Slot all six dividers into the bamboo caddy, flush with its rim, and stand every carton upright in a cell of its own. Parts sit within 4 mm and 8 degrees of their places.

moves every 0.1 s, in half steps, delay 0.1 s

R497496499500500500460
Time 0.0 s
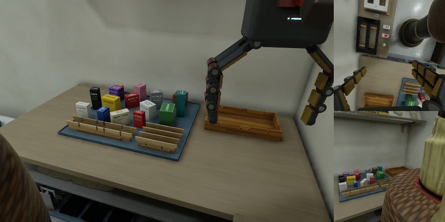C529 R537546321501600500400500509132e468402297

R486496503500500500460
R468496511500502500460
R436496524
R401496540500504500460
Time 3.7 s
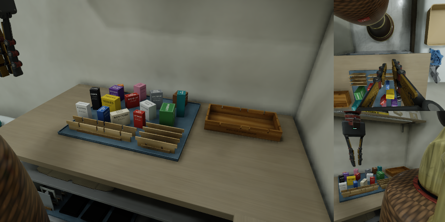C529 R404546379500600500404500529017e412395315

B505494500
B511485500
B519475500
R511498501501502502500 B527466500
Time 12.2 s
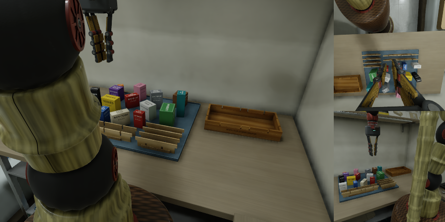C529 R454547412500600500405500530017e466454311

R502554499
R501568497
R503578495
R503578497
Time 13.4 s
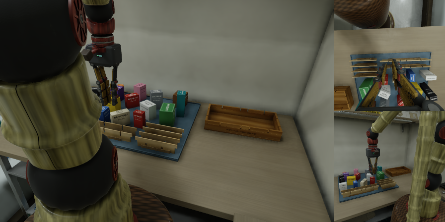C529 R454583412500600500405500530017e464457324

hold
hold
R498498501500488500500
R491498505500474500500
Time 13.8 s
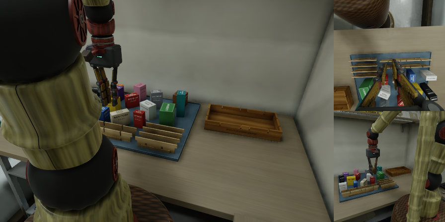C529 R453583412500600500403500524017e464457324

R481498513500454500500
R474496517501436502500
R469496521501426502500
R469498521501422502500
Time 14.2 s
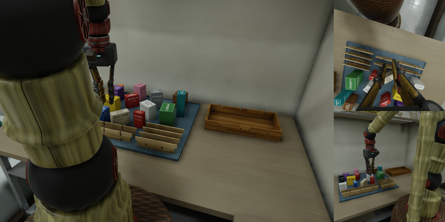C529 R448583416500600500401500485017e463458328

R469504521500422500500
R468516519500422500500
R467540520501422502500
R469564521501422502500
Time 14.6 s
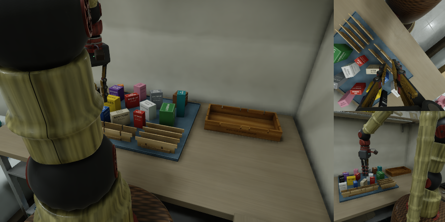C529 R441587420500600500425500434017e460460336

R470578518501426502500
R474578517501432502500
R480570511501450502500
R487560506503468501500
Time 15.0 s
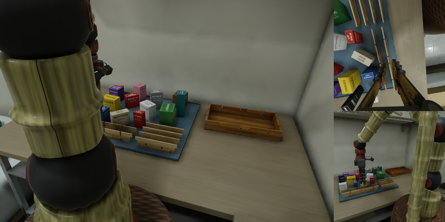C529 R435605425500600499466499406017e456465349

R494540502503484501500
R501522497
R504506499
hold
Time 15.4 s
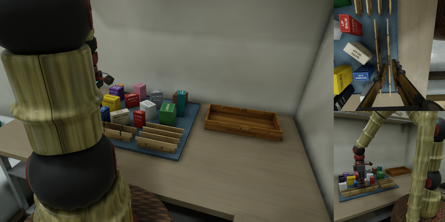C529 R435610425500600500470500405017e455468353

R501498497
hold
hold
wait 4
R502504499
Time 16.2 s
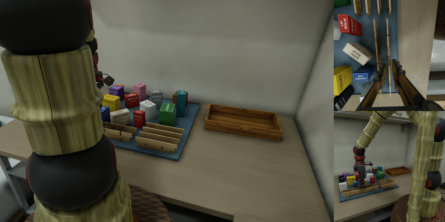C529 R434610425500600500470500405017e455468353

R502514499
R502526499
R502534499
R502528499
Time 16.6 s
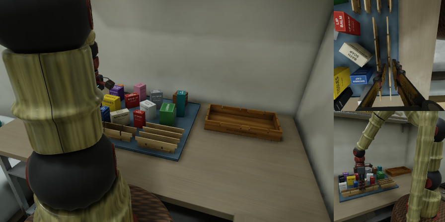C529 R434616425500600500470500405017e454470356

R501516497
R501506497
R501502497
hold
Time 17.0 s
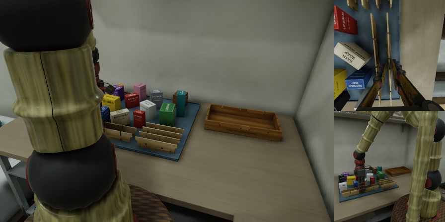C529 R434619425500600500470500405017e453471358

hold
R501496497500500500483
hold
hold
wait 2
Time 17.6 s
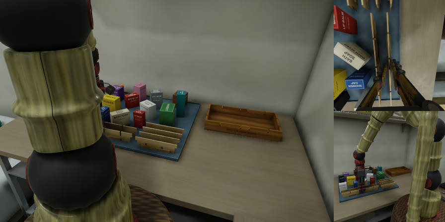C529 R434619425500600500470500405011e453471358

hold
hold
hold
hold
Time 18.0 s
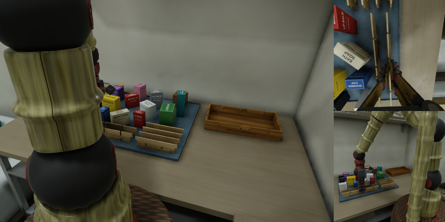C529 R434619425500600500470500405003e453471358

hold
R501474497
R506448498
R520418502
R540402506
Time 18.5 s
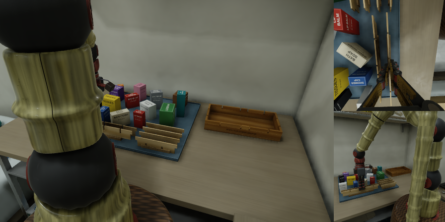C529 R435612425500600500470500405003e455467352

R575394515
R609396522500498500500
R630416528
R634440527
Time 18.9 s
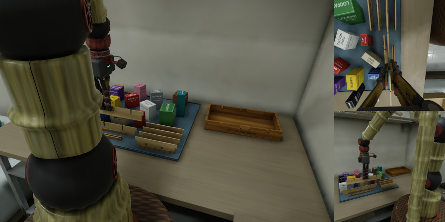C529 R452591429499600501471500404003e463462343

R634468527
R634488527
R635498526499498498500
R635498526
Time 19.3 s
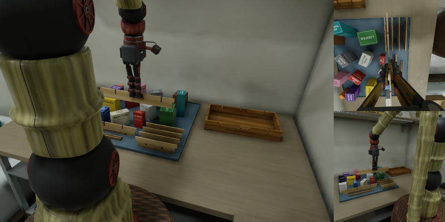C529 R479586435499600500471500404003e471462347

R637498526
R637500524
R635500524501498497500
R634498527
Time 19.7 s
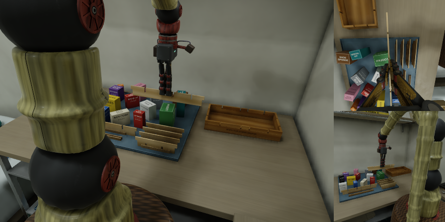C529 R511586441498600500472499404003e481466354

R635498526
R635500526
R635500524
R634498527501498497500
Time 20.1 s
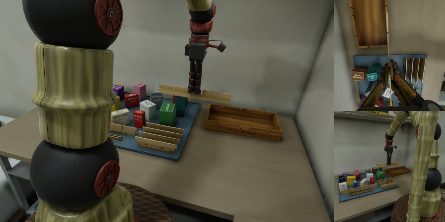C529 R539586447498600500472499404003e494472363

R633500525
R633502525
R628514524
R622528524
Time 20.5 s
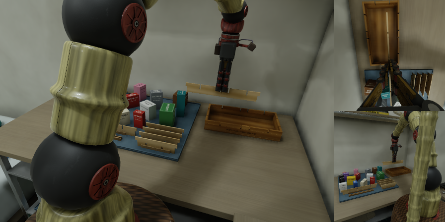C529 R566587452498600500473499404003e509483372

R599554519
R572570514503498497500
R538574506
R513562502
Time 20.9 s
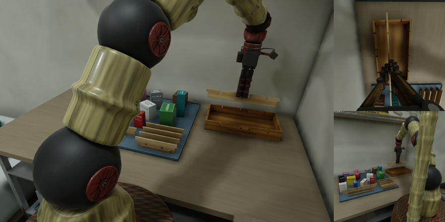C529 R582598456499600500474500403003e521495378

R500542500
R497526499
hold
hold
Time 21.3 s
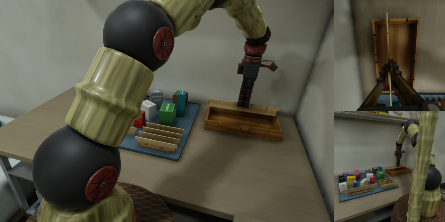C529 R583607456500600501474501403003e522498379

hold
hold
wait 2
R495496497
hold
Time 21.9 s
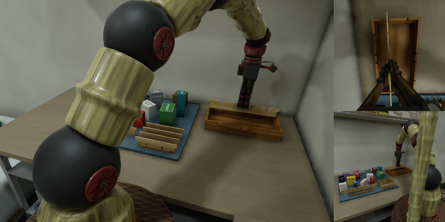C529 R583607456500600501474501403003e521498379

hold
hold
R497496499
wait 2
R503500497499502498500
R507506496499502496500
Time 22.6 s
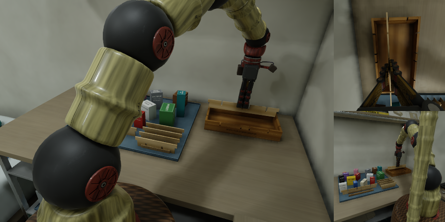C529 R583607456500600501474501403003e521498379

R505514496499500496500
R501516497499500496500
R499514498
R499514496
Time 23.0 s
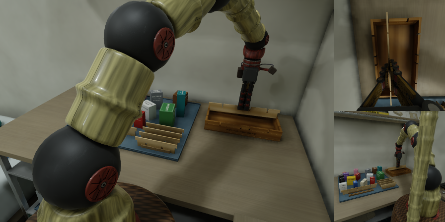C529 R584610456503600499473500404003e521500380

R497510497
R495504497
R495500497501500504500
R497502497502500506500
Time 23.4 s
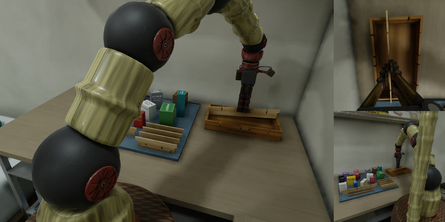C529 R583612456503600500473500404003e522500381

R501502497
R501504497501500502500
R499510498
R499518498
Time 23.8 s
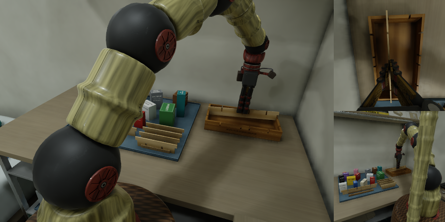C529 R584614456500600500473500404003e523502381

R499520498
R499518498
hold
hold
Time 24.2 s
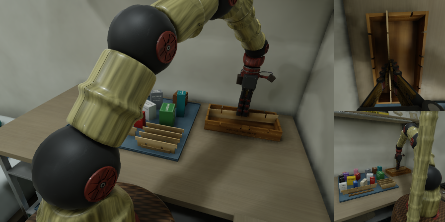C529 R584617456499600501473500404003e524503382

hold
hold
hold
R497512499501500497510
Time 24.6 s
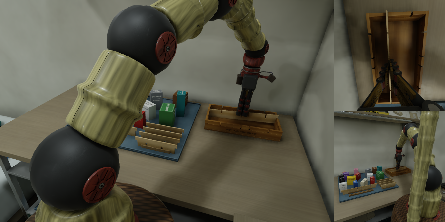C529 R584617456499600500473500404003e524504382

R497512499499500498507
R499512498500500500500
hold
hold
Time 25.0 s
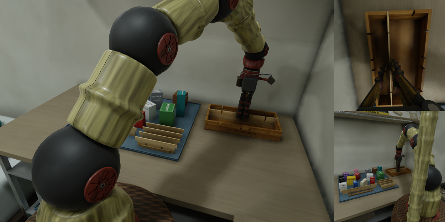C529 R584620456499600500473500404013e525505382

hold
R494492496
hold
hold
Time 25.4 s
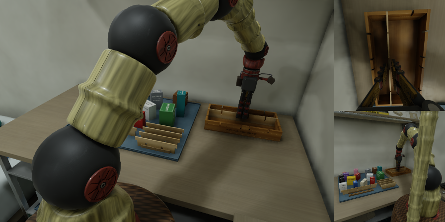C529 R584619455499600501473500404013e524504382

hold
hold
R497480499
R497464499
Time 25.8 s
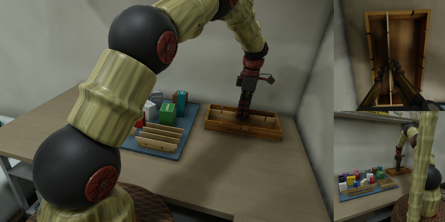C529 R584617456500600501473501404013e524503381

R499442498
R499434496
R499440498
R495456491
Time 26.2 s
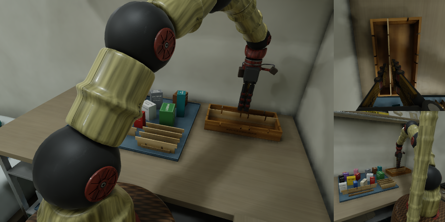C529 R584606455500600501473501404013e522498379

R489474466
R480488435
R473494408499500498500
R471494402
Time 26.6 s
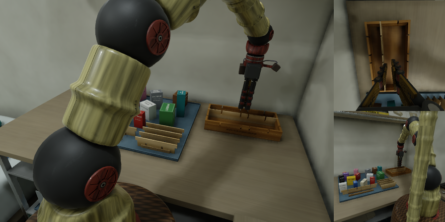C529 R581604444500600501473501404013e518489371

R476496424
R485498455
R494500481
R498498494
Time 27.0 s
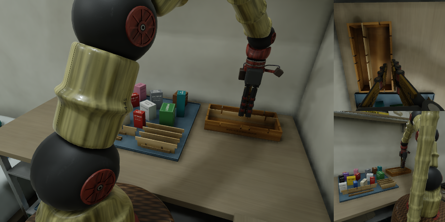C529 R577604433501600501473501404013e515484365

R499496498498500501500
R497494497
hold
hold
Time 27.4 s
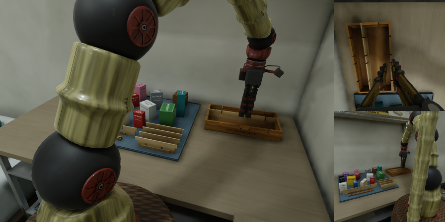C529 R577604433500600500473500404013e515484365

hold
hold
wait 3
R478480499500500500504
R451468500
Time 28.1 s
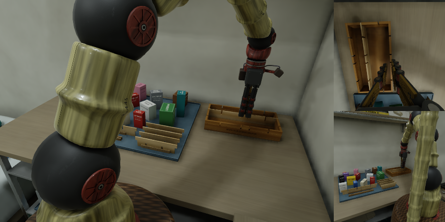C529 R576603433500600500473500404013e514483364

R411470500
R379486498
R365494499
R363496500
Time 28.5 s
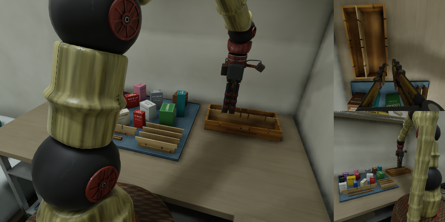C529 R554599433501600500473500404017e501475360

R361498500501502502500
R361498500
R361496500
R361496500
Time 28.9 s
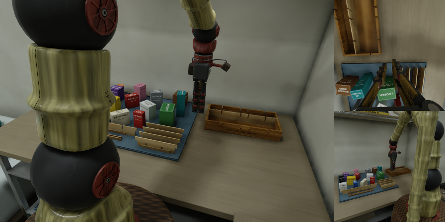C529 R521599434501600500472501404017e487469356

R359496501
R359498501499502503500
R361498500
R361498500501502502500
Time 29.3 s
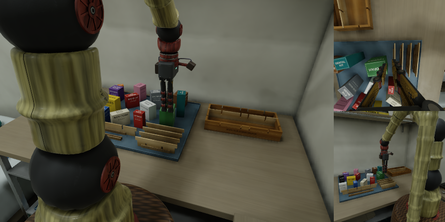C529 R496599434501600500472500404017e476467353

R361496500
R361496500
R363496502
R363498502
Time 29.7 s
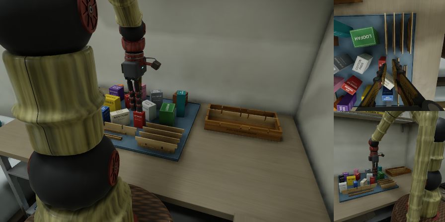C529 R466599434501600500471501404017e466466351

R368504502501502502500
R378514501
R406532502
R437546500
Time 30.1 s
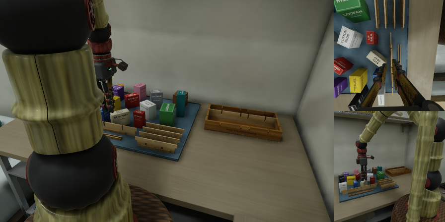C529 R441603434502600500470501405017e457468354

R468542500
R489526499
R500508500
R504500499
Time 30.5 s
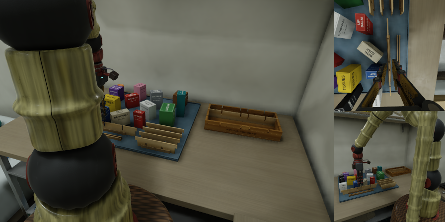C529 R437609435501600500470501405017e455470358

hold
hold
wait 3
R506498498
hold
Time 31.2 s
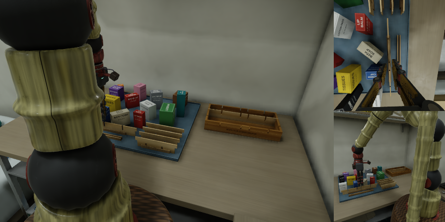C529 R437610435500600500470501405017e455470358

hold
hold
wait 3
R501504497
R501514497
